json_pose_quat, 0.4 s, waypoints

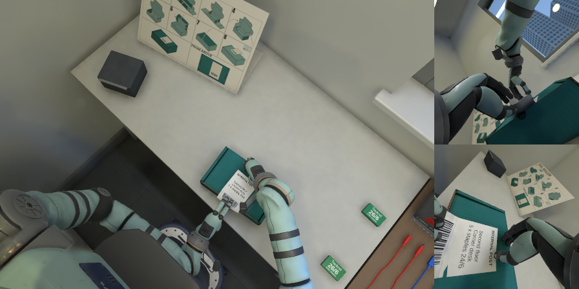R 480 13 79, 1 1 -100, 51 86 2, 21, tips 13 22 105, 18 56 106, 3 56 105. L 366 -1 96, 86 10 -50, -48 -17 -86, 13, tips 12 -25 104, 18 -51 106, 4 -51 105. Base. Camera 262 -49 1058, 21 19 -96, 69 -73 1
{"right": {"position": [0.480, 0.013, 0.079], "rotation": [0.003, 0.262, 0.965, 0.008], "gripper": 0.021, "thumb": [0.013, 0.022, 0.105], "index": [0.018, 0.056, 0.106], "middle": [0.003, 0.056, 0.105]}, "left": {"position": [0.366, -0.001, 0.096], "rotation": [0.355, -0.678, 0.537, -0.353], "gripper": 0.013, "thumb": [0.012, -0.025, 0.104], "index": [0.018, -0.051, 0.106], "middle": [0.004, -0.051, 0.105]}, "base": [0.000, 0.000, 0.000]}

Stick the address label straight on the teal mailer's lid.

{"right": {"position": [0.481, 0.011, 0.075], "rotation": [0.005, 0.261, 0.965, 0.007], "gripper": 0.020, "thumb": [0.010, 0.023, 0.105], "index": [0.018, 0.055, 0.105], "middle": [0.003, 0.055, 0.105]}, "left": {"position": [0.367, -0.001, 0.093], "rotation": [0.352, -0.682, 0.535, -0.351], "gripper": 0.006, "thumb": [0.013, -0.023, 0.104], "index": [0.018, -0.041, 0.105], "middle": [0.004, -0.043, 0.105]}}
